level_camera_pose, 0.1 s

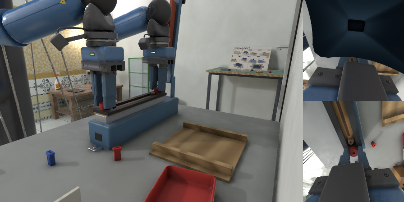R -109 117 436, 0 100 0, 76 0 -65, 25. L 21 114 626, -1 100 0, 76 1 -64, 23. Base. Camera 224, 0 25 97, 100 -1 0
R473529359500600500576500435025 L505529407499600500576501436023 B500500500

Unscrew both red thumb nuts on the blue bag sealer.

R473529359500600500598500479019 L505529407500600500598500479020
